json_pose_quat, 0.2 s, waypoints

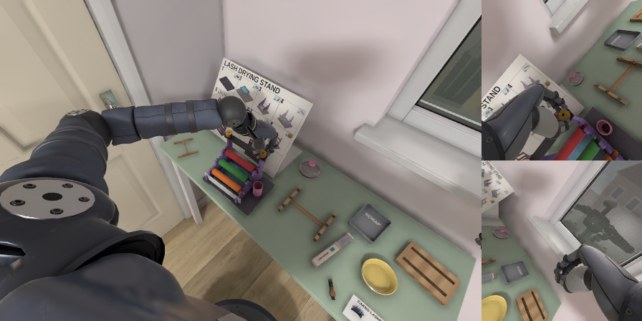R 468 -269 288, 33 8 -94, 91 25 34, 0, tips 17 45 123, 24 54 125, 6 50 125, -10 42 60, -22 40 54. L 537 234 165, -1 3 -100, -89 45 2, 18, tips 16 -31 124, 23 -64 125, 6 -64 125, -10 -40 60, -21 -39 54. Base. Head 33 51. Camera 113 42 704, 52 34 -78, 54 -84 0
{"right": {"position": [0.468, -0.269, 0.288], "rotation": [0.107, 0.599, 0.783, 0.132], "gripper": 0.000, "thumb": [0.017, 0.045, 0.123], "index": [0.024, 0.054, 0.125], "middle": [0.006, 0.050, 0.125], "ring": [-0.010, 0.042, 0.060], "little": [-0.022, 0.040, 0.054]}, "left": {"position": [0.537, 0.234, 0.165], "rotation": [0.004, -0.522, 0.853, 0.015], "gripper": 0.018, "thumb": [0.016, -0.031, 0.124], "index": [0.023, -0.064, 0.125], "middle": [0.006, -0.064, 0.125], "ring": [-0.010, -0.040, 0.060], "little": [-0.021, -0.039, 0.054]}, "base": [0.000, 0.000, 0.000], "head": [0.575, 0.898]}

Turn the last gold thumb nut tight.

{"right": {"gripper": 0.001, "thumb": [0.017, 0.046, 0.122], "index": [0.023, 0.052, 0.124], "middle": [0.006, 0.048, 0.125], "little": [-0.021, 0.040, 0.054]}, "left": {"position": [0.537, 0.235, 0.165], "rotation": [0.000, -0.360, 0.933, 0.011], "gripper": 0.003, "thumb": [0.016, -0.039, 0.121], "index": [0.022, -0.059, 0.124], "middle": [0.006, -0.059, 0.123], "ring": [-0.010, -0.040, 0.058], "little": [-0.021, -0.039, 0.053]}, "head": [0.572, 0.899]}
